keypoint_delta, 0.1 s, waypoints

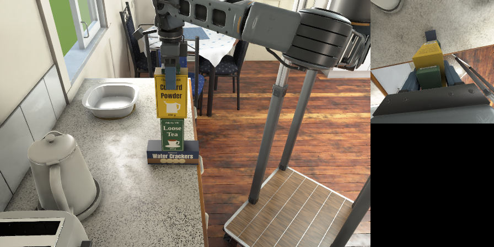R -37 374 732, 0 100 0, -1 0 100, 54. Camera 694, 1 59 81, 100 -1 0

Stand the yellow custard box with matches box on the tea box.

R500500499500501484500501518
